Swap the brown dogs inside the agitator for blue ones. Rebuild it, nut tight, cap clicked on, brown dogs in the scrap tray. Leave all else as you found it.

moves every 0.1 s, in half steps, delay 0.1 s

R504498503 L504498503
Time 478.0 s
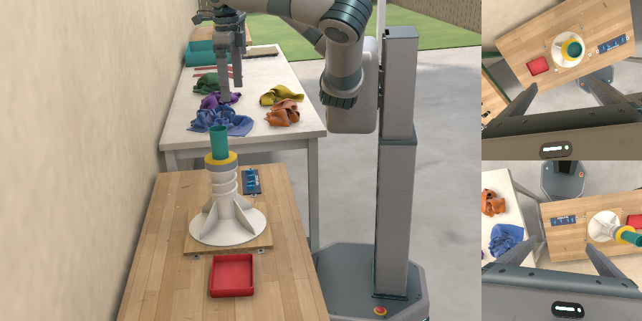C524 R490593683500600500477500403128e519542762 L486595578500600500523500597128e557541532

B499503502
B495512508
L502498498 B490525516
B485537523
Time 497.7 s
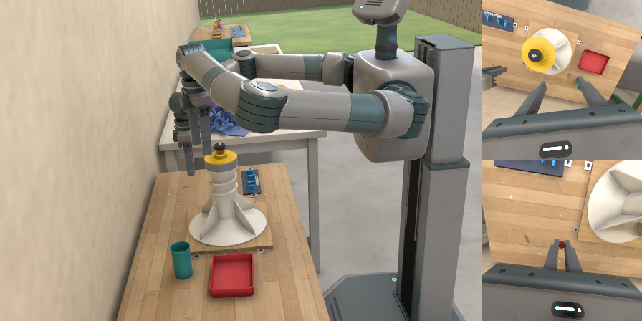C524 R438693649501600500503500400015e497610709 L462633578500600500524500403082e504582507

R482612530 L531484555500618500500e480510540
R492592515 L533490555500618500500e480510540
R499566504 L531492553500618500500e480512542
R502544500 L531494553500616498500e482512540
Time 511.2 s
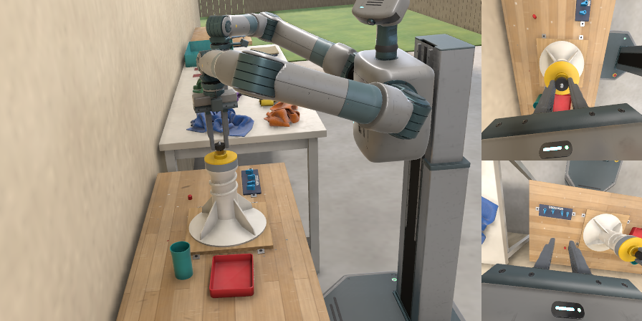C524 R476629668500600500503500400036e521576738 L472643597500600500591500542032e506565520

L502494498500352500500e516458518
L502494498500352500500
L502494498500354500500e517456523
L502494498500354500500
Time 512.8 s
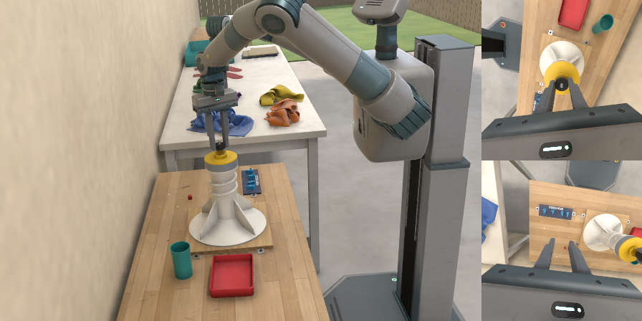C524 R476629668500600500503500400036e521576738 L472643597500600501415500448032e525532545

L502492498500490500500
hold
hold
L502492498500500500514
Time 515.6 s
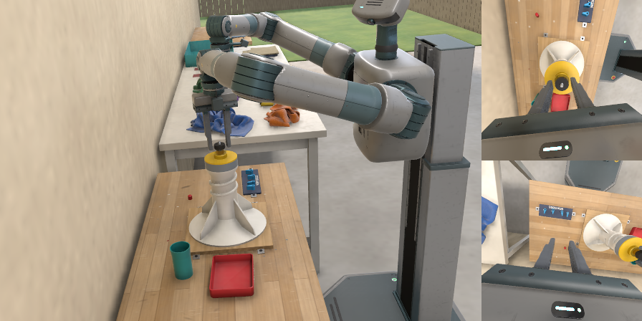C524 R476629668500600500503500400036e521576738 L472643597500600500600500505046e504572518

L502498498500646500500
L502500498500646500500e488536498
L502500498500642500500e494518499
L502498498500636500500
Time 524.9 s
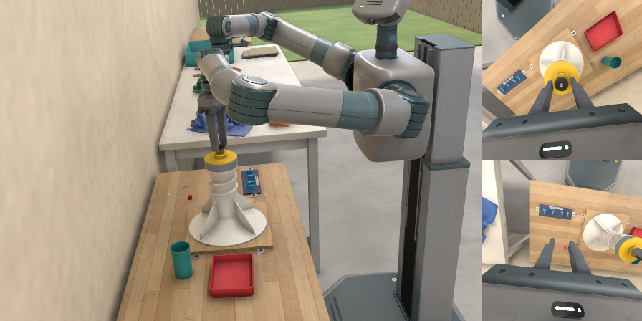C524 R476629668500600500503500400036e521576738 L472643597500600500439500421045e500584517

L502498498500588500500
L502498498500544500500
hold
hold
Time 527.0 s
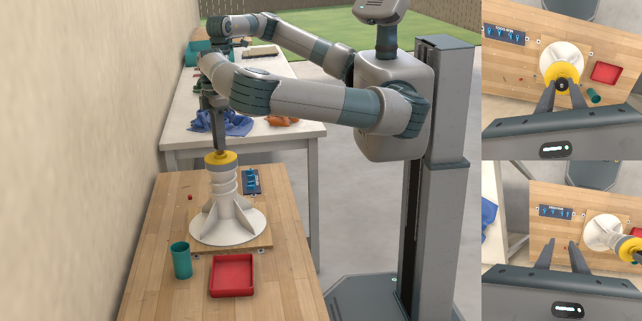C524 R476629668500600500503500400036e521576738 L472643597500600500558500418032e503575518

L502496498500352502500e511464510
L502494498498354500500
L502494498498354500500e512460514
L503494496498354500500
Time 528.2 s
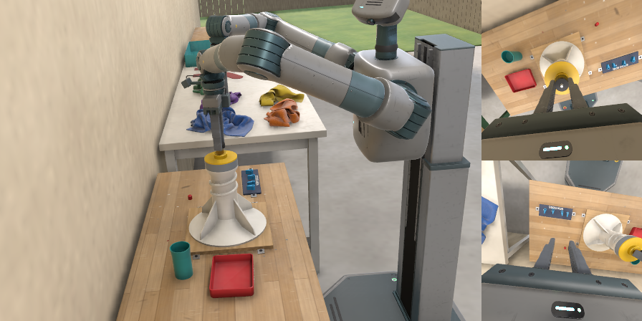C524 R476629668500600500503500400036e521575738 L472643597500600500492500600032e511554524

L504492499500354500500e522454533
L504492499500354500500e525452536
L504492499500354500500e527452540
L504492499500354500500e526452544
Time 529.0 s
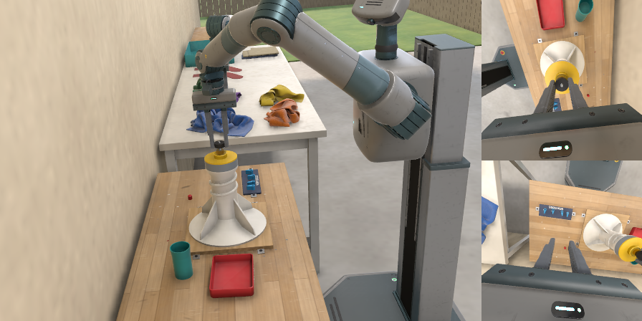C524 R476629668500600500503500400036e521576738 L472642597500600500402500479032e520537537

L502498498500424500500e537454580
L502498498500456502500
hold
hold
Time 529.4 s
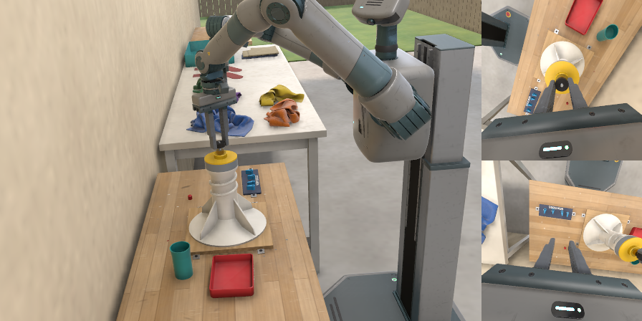C524 R476629668500600500503500400036e521576738 L472642597500600500419500441032e526530547

L502498498
hold
R502498498500500500540 L502492498
R502498498500500500540 L502474498
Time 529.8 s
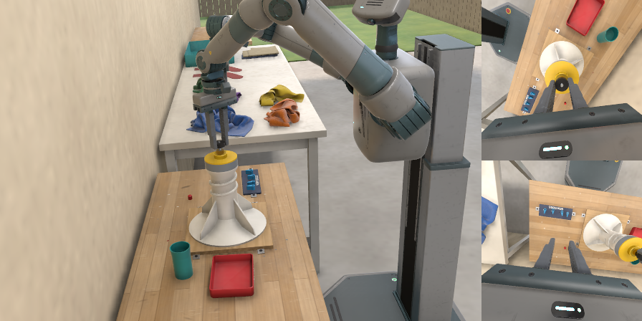C524 R476629668500600500503500400036e521576738 L472642597500600500420500441032e526530547

R502498498500500500540 L503452496500502500500
R502498498500500500540 L508436489500506500500e508492469
R503498492500500500540 L516434476500512500500e510494445
R501498476500500500514 L531454450500526500500e508504412
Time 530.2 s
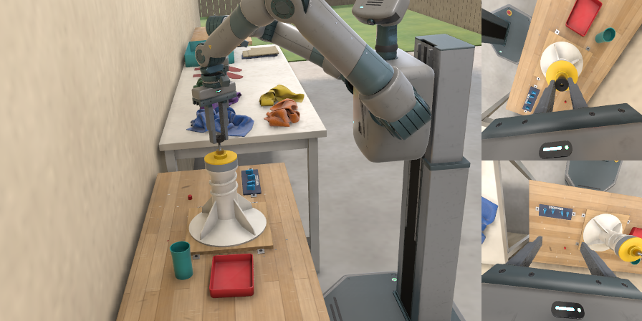C524 R476629668500600500503500400124e521576738 L473634597500600500418500442032e529528542

R501498452 L547484424500538498500e511512393
R501496421e463482444 L562524402500552498500
R500496397e452478425 L567558394500556498500
R500496373e443476403 L567590398500556500500
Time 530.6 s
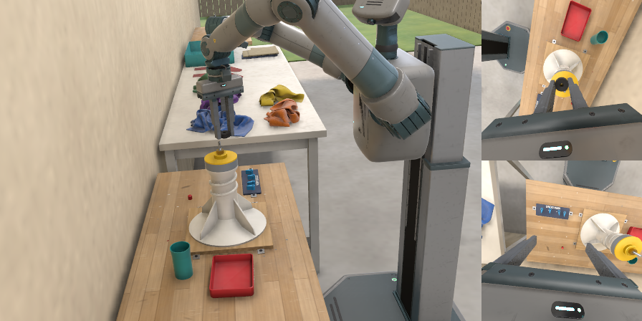C524 R475629659500600500503500400128e516573730 L480633584500600500407500463032e532530523

R498498358e439478386 L562612408500550500500
R497500348e439480372 L556626417500546498500e476568414
R497500346e444482365 L553632425500544498500e460604395
R498498344e451486362 L553634427500542500500e455640376
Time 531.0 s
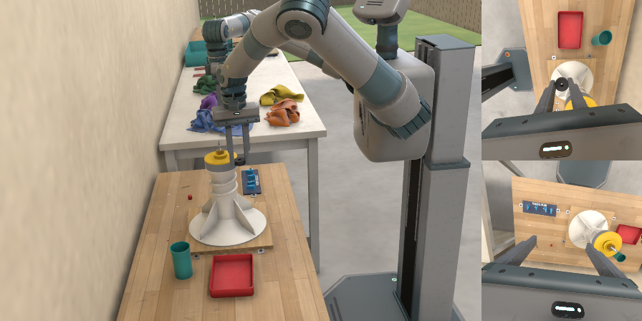C524 R474629635500600500503500400128e506569710 L490652568500600500400500492032e529540506

R498500344e457490361 L551634426500540500500e462668365
R499506350 L549634428500540500500e475688365
R499518367 L549636428500540500500e492700374
R500534397 L546636432500538502500e510704386
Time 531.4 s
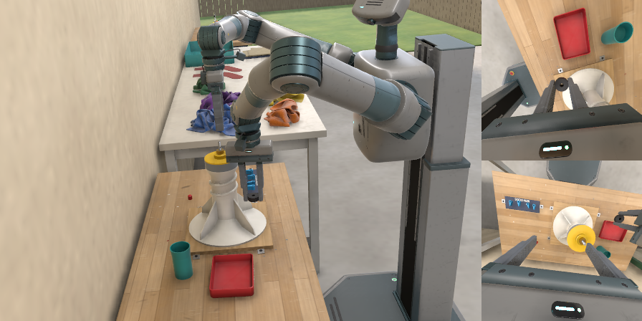C524 R473630609501600501502500400128e499567687 L498675555501600500401501517032e524570484

R499554433 L543636435500536502500e526690405
R501578466 L538634445500530502500e528660433
R502594488 L530628458500524502500e524634457
R502596500 L520612475e511602481
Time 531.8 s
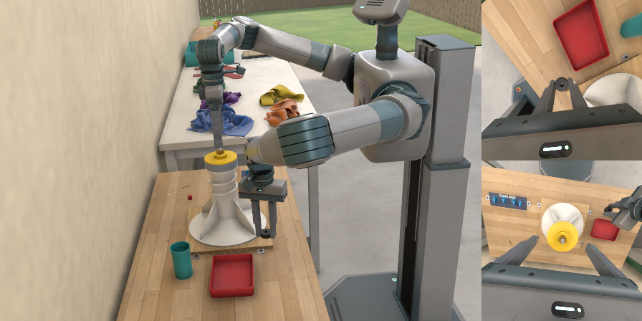C524 R472640597500600500502500400128e496573679 L505699544501600501407500537032e528599470

R501584504 L510590489500508500500e501576494
R502564502 L504562499e491546505
R504548503 L502540500
R504526503 L502518502
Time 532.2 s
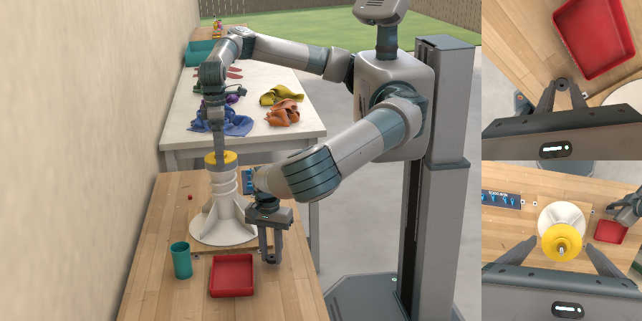C524 R472654597500600500503500400128e494580679 L506714542501600500409501541032e528609469

R504512503
hold
hold
hold
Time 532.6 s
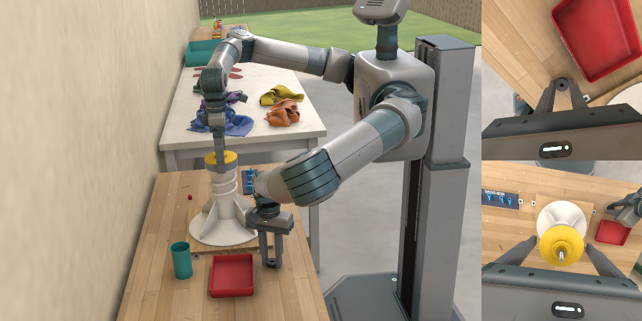C524 R472657597500600500503500400128e493581679 L506716542501600501409500541032e528610469

hold
R502498502
R501498504 L499498504
R501498506 L499498506
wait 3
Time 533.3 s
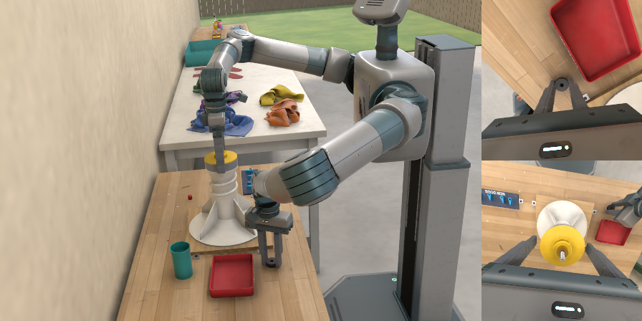C524 R472657598500600500503500400128e493581680 L506716542501600500409500541032e527610470

R502498502500500500460 L502498500500500502514
R502498502500500500460
R502498502500500500460
R501498504500500500490
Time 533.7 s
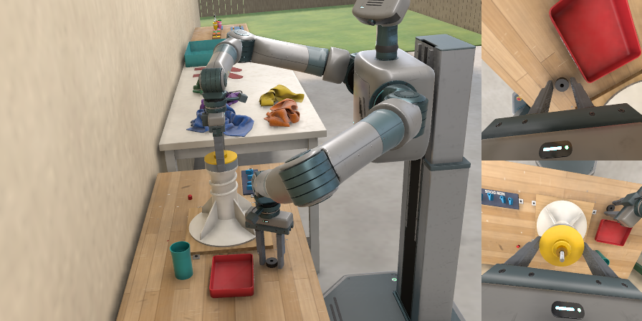C524 R472657597500600500503500400103e493581680 L506716542500600501409500541046e527610470

R501498504500500500490
R501486504500500500490
R501466504
R501436504 L502486502
R501410504 L502468502
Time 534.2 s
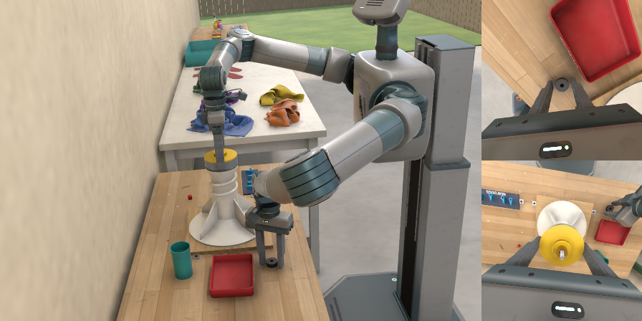C524 R472653597500600500503500400103e494579680 L506716542500600500409500541046e527610470

R501392506 L499440504
R501384506 L497418510
R497398524e519448507 L487396520e495438509
R494422546 L475378537498502498500e481426524
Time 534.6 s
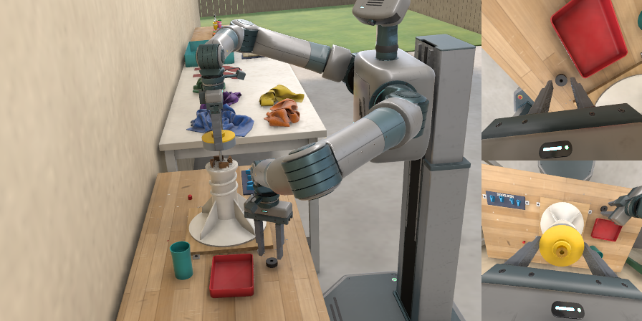C524 R472637598500600500503500400103e496573680 L505706543500600501409499541046e528606469

R487456577 L463370549498504498500e471420536
R483484607 L457366561498506500500e468418544
R478510624 L453368564500506500500e466422554
R478528628 L452368566500506500500e468424556
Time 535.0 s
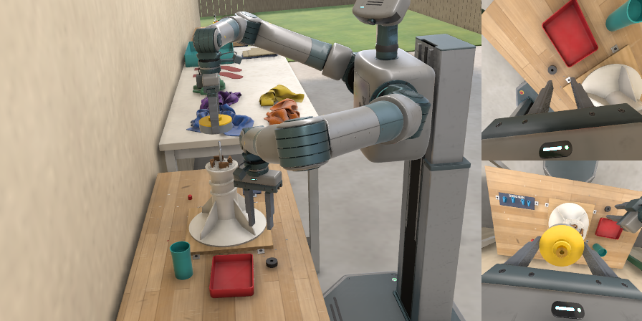C524 R469630614500600500503500400103e500569694 L498682553500600500410500544046e524589476

R481546619 L450370566500506500500e470426558
R483562603 L450370568500506500500
R488574585 L448374569500506500500
R490582569 L448378571500506500500
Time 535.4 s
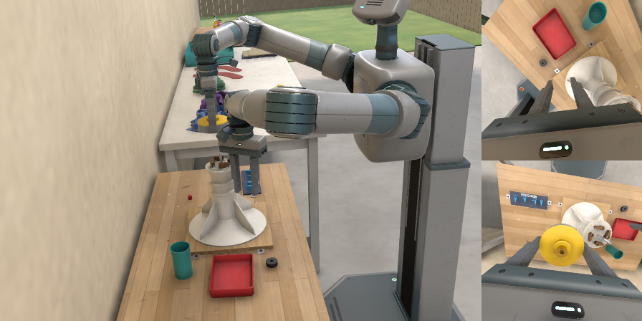C524 R466638631500600500503500400103e502573706 L490662562500600500412500547046e520579483

R492582557 L440392578500506500500
R493582551 L436410584
R493582548 L433426589500504500500e456464599
R494582546 L431438591e457472603
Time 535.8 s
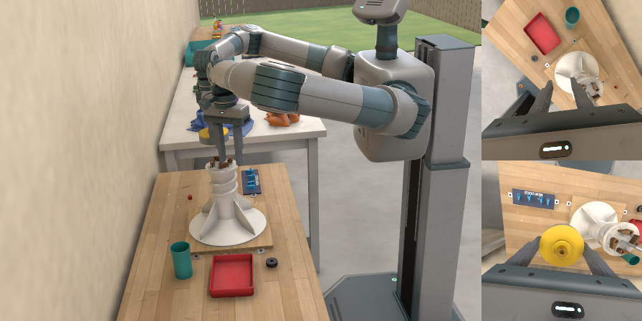C524 R464655642500600500503500400103e504585717 L478643578501600500413501550046e513568501

R494582542e504544529 L438448580e465478594
R496582542 L451460564
R494580540 L470472542
R494582540 L485484522
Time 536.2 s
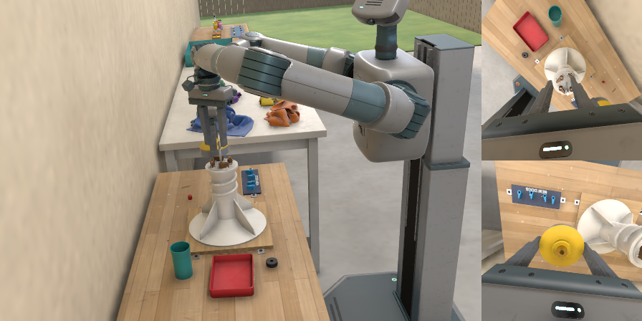C524 R463669649501600500503500400103e505592723 L469636590501600500413501550046e508564515

R494582540
R494582540
R495582538
R495582536e506542515
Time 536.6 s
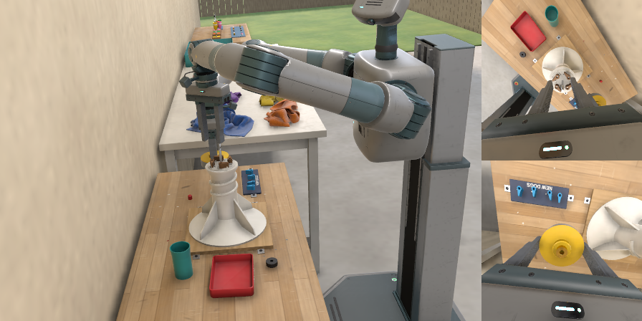C524 R462684656501600500503500400103e507601727 L468635592501600500414501550046e507564516

R495582534
R497580534
R498580528
R499582522
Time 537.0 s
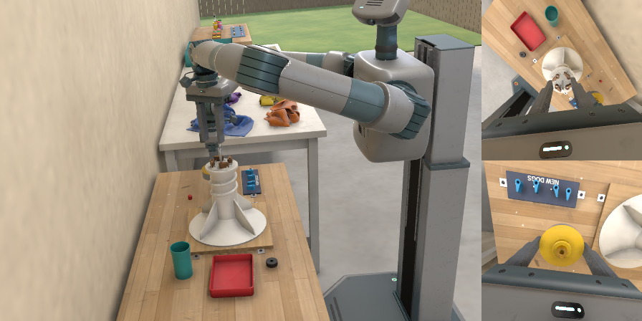C524 R461699662501600500503500400103e508608729 L468635592501600500414501550046e508564516

R498580516
R501576508
R502562502
R502544498
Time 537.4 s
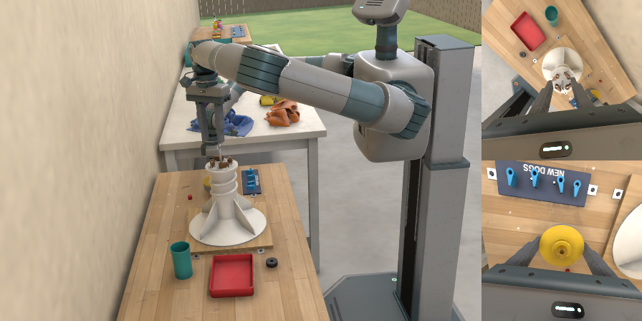C524 R461712664501600500503500400103e508616729 L468635592501600500414501550046e508564516

R500524498
R502510498
hold
hold
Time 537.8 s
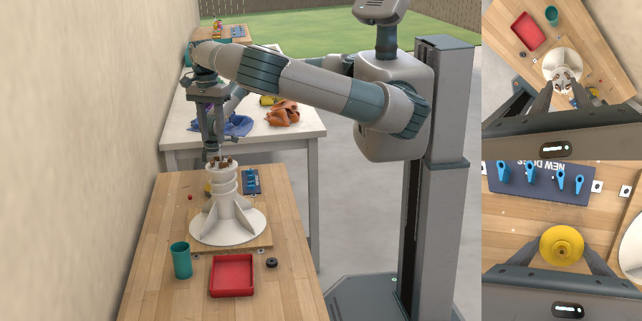C524 R461716664500600500503500400103e508618729 L468635591501600500414501550046e508564516

hold
hold
R502498498 L503500496
R503498496
hold
L503498496
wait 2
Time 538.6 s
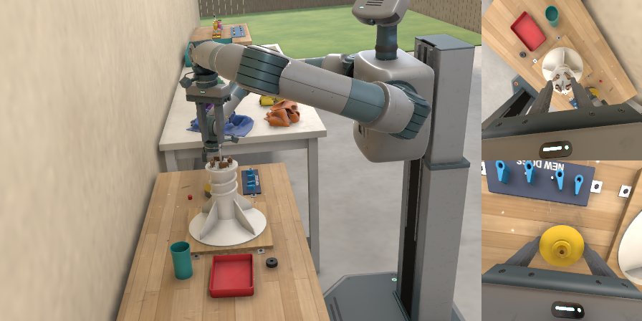C524 R461716664500600500503500400103e507618728 L468635591501600500414501550046e508565516

hold
R502500498500500500525 L502498498500500500493
hold
hold
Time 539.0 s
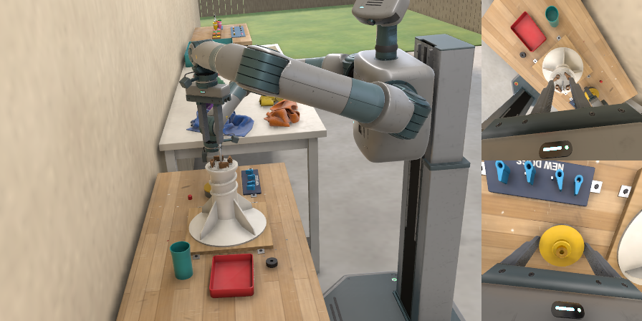C524 R461716664500600500503500400128e507618728 L468635591501600500414501550039e508565516

R500498500
R500494500 L504502503500498500500
R502478500 L508512513500484502500
R502458500e498476500 L512524526500468502500
R502432498e499460504 L514540542500446502500
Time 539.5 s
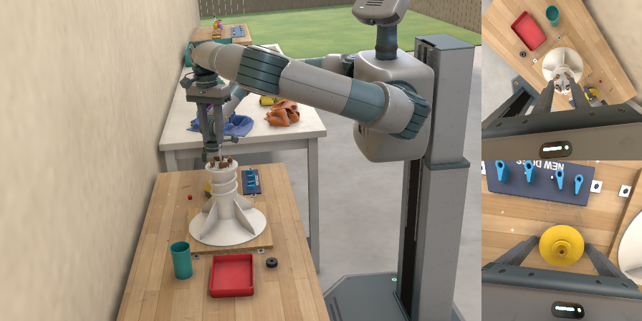C524 R461714664500600500503500400128e508616729 L469636592500600500411500546039e507564517

R504418499500502500500 L513550554502432500500
R508416499500510500500 L506558557502430500500
R516424500500520500500 L499558552502436500500e478510553
R531444498500540500500 L497554536500456500500e482510540
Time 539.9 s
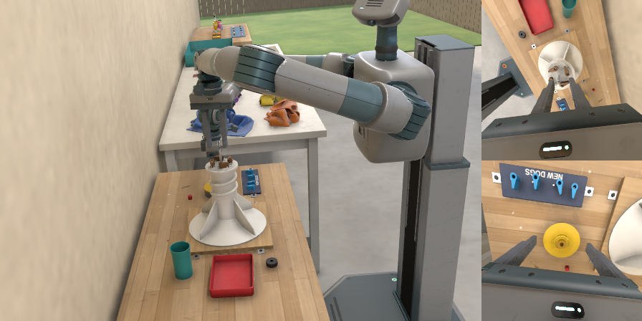C524 R461703664500600500501500400128e508610730 L470644600500600500401500515039e505565523

R547462497500562500500 L499546518500476500500e484518524
R561480495500582500500 L501538506e486524510
R572490494500596500500 L504530501
R577496495500604498500 L504518499
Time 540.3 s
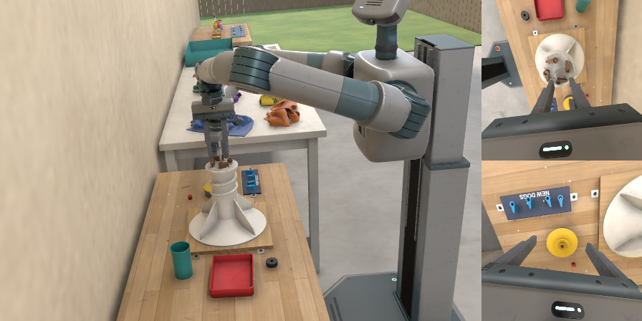C524 R469695663499600500463500407128e512606735 L470653605501600500400501495039e502568528

R581498497500608498500 L506510499
R581498497500610498500
R577500495500606500500e512506514
R569504496500596500500e512506516
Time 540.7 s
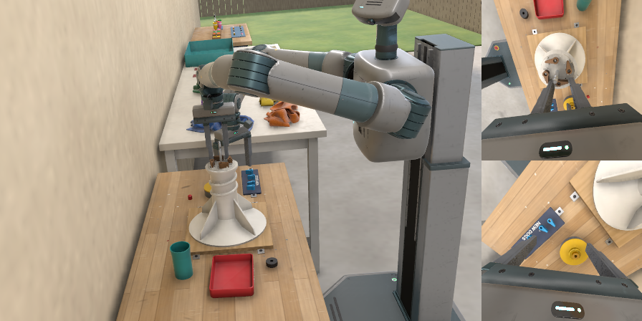C524 R482695663500600500415500447128e515607739 L470655605500600500400500495039e502569528

R559510496500582498500e509512511
R545520496500560498500e503518507
R531528496500540498500e500520500
R516524498500520500500
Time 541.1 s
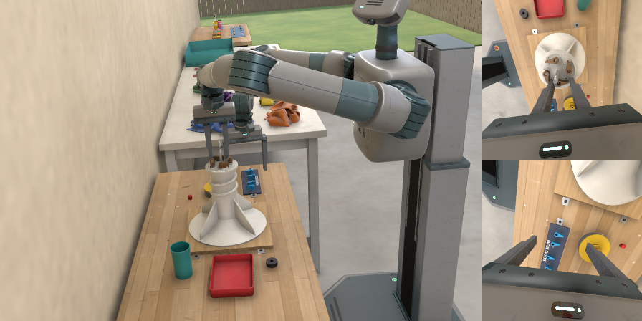C524 R492698662500600500400500490128e516609740 L470655605500600500400500495039e502569528

hold
R504502499500502500500
R502498498
hold
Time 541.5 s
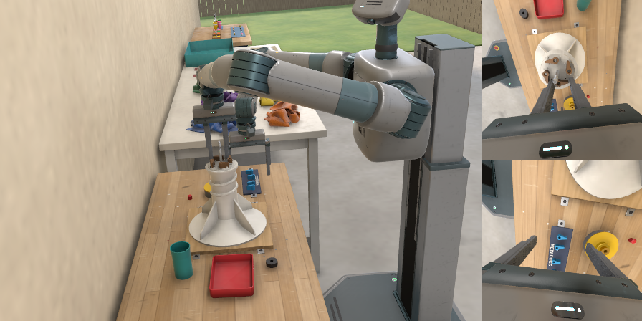C524 R493700662500600500400500496128e516610740 L470655605500600500400500495039e502569528

hold
R503500496500502500460
R503504496500504500460
R503514496500504500460
R503524496500502500460
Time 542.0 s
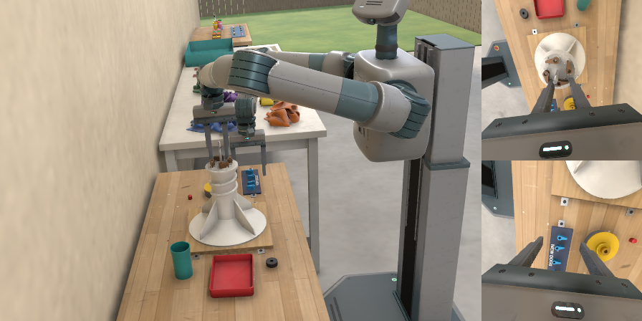C524 R493701662500600500400500498074e516611740 L470655605500600500400500495039e502569528

R502532498500500500469
R502534498
R502534498
R502534498
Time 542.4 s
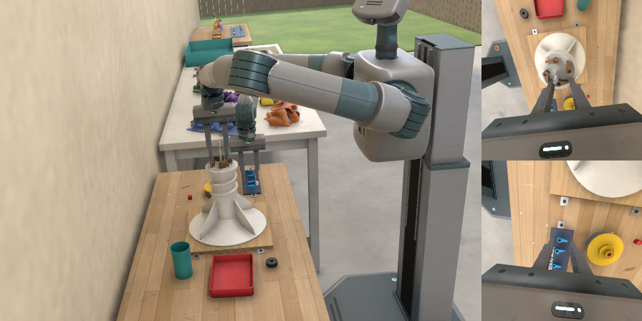C524 R493706662501600500400501498039e516614739 L470655605500600500400500495039e502569528

R502532498
R502528500
R504520501
R504510499
